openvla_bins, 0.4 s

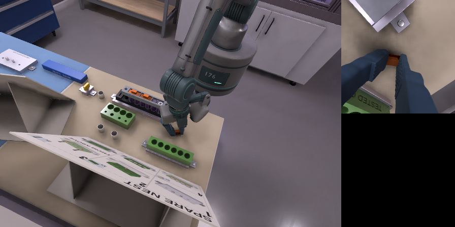R 35 64 705, 6 57 82, 97 -23 9, 19. Base. Camera 605, 14 -60 -79

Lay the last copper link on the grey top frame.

129 98 96 125 140 144 39 128 128 128
